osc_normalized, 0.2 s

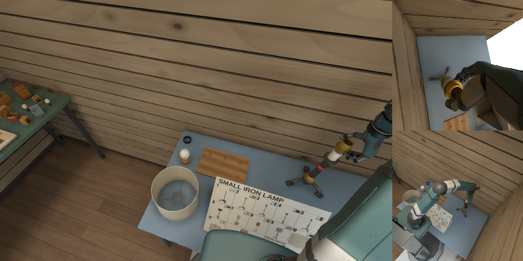R 588 -231 1092, 47 37 -80, -63 -49 -60, 47, tips 15 15 124, 24 76 125, 7 79 125. Base. Camera 12 196 1693, 60 20 -78, 32 -95 0

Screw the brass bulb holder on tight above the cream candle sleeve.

[-0.005, 0.003, 0.002, -0.001, -0.003, -0.639, 0.33, 0.000, 0.000, 0.000, 0.000, 0.000, 0.000, 0.000, 0.000, 0.000, 0.000, 0.000, 0.000]
